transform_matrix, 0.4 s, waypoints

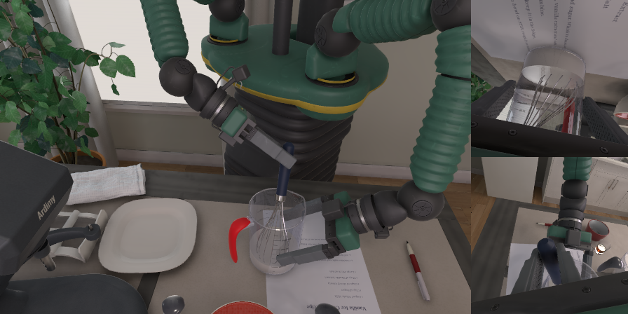R 352 305 220, -40 73 -55, 63 66 41, 24. L 398 357 70, 50 -67 -55, 80 60 0, 105. Camera 777 620 631, -53 -58 -61, -73 68 -1
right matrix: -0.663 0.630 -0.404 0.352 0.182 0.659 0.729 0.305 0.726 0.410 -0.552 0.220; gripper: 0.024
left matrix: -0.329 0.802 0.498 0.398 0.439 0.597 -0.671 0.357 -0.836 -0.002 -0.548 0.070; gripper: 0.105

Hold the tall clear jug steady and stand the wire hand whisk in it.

right matrix: -0.667 0.628 -0.400 0.353 0.180 0.658 0.731 0.305 0.723 0.416 -0.552 0.220; gripper: 0.001
left matrix: -0.329 0.802 0.499 0.398 0.437 0.598 -0.672 0.357 -0.837 -0.003 -0.547 0.070; gripper: 0.099
